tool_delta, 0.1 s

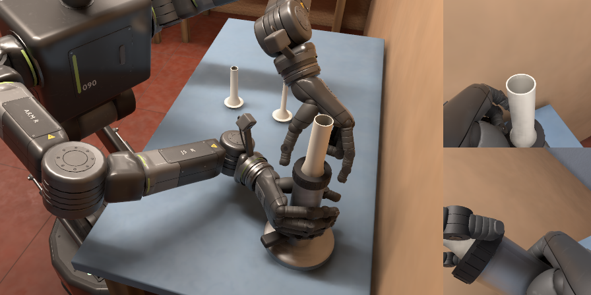R 175 551 429, 95 -1 -30, -30 0 -95, 19, tips 15 13 123, 22 48 125, 4 44 124, -12 47 122, -28 59 109. L 142 472 459, -22 83 -51, -92 0 40, 52, tips 15 -1 125, 15 -92 125, 6 -43 73, -10 -40 63, -22 -39 56. Base. Camera 663, -1 68 73, 100 1 0

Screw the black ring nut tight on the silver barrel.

R501500500500500500486t501505500i499492497m500500500r500500500l500500500 L493499471497500504499t500499500i500500500m500500501r500500501l501500502 B500500500
